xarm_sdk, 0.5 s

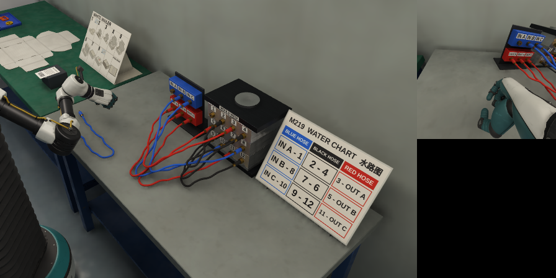R 424 -488 939, 40 8 -91, 22 -98 1, 10, tips 18 29 107, 18 65 108, 6 43 74, -10 40 66, -21 39 60. Base. Camera -1094 -1069 2010, 77 5 -64, 7 -100 1
arm.set_servo_cartesian([423.5, -487.6, 938.9, 179.6, -24.4, 12.7])
arm.set_gripper_position(87)
arm.move_thumb(18.0, 29.4, 106.5)
arm.move_index(17.6, 65.0, 107.9)
arm.move_middle(6.3, 43.5, 74.1)
arm.move_ring(-9.8, 40.5, 66.2)
arm.move_little(-21.2, 38.9, 59.5)
base.move(0.0, 0.0, 0.0)

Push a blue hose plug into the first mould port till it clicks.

arm.set_servo_cartesian([414.4, -398.2, 927.1, 180.2, -22.5, 32.1])
arm.set_gripper_position(85)
arm.move_thumb(17.9, 29.6, 106.5)
arm.move_index(17.5, 64.9, 107.9)
arm.move_middle(6.3, 43.6, 74.3)
arm.move_ring(-9.9, 39.8, 66.2)
arm.move_little(-21.4, 39.4, 59.2)
